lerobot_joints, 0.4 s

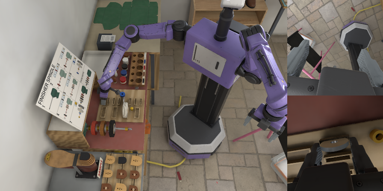R joints 83 56 72 72 61 72 -129, 582 -449 29, 13 -16 -98, -76 -65 0, 55. L joints 162 -16 -48 88 61 -112 -8, 423 413 492, 0 0 -100, 0 -100 0, 94. Torso joints 793. Camera 1018 396 1347, -40 -42 -82, -69 73 -4
{"right_j1.pos": 82.6, "right_j2.pos": 56.2, "right_j3.pos": 72.0, "right_j4.pos": 72.4, "right_j5.pos": 60.6, "right_j6.pos": 72.5, "right_j7.pos": -128.7, "right_grip.pos": 58, "left_j1.pos": 161.9, "left_j2.pos": -16.2, "left_j3.pos": -48.1, "left_j4.pos": 87.6, "left_j5.pos": 60.5, "left_j6.pos": -111.7, "left_j7.pos": -8.3, "left_grip.pos": 100, "t1.pos": 793.3}

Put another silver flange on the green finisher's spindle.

{"right_j1.pos": 82.6, "right_j2.pos": 56.2, "right_j3.pos": 72.0, "right_j4.pos": 72.4, "right_j5.pos": 60.6, "right_j6.pos": 72.4, "right_j7.pos": -128.7, "right_grip.pos": 38, "left_j1.pos": 161.9, "left_j2.pos": -16.2, "left_j3.pos": -48.1, "left_j4.pos": 87.6, "left_j5.pos": 60.5, "left_j6.pos": -111.7, "left_j7.pos": -8.3, "left_grip.pos": 100, "t1.pos": 793.3}
